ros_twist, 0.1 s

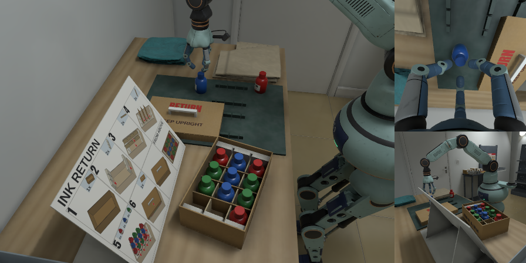R 584 -148 125, 0 2 -100, 41 91 1, 36, tips 0 -26 146, 22 13 146, -23 13 147. Base. Camera 418 824 732, 13 -71 -69, -98 -17 -1

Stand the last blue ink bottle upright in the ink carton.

twist: {linear: {x: -0.002, y: 0.004, z: -0.056}, angular: {x: -0.06, y: -0.02, z: 0.00}}
gripper: {position: 0.036}
thumb: {thumb_x: 0.000, thumb_y: 0.000, thumb_z: 0.000}
index: {index_x: 0.000, index_y: 0.000, index_z: 0.000}
middle: {middle_x: 0.000, middle_y: 0.000, middle_z: 0.000}
cmd_vel: {linear: {x: 0.000, y: 0.000}, angular: {z: 0.00}}
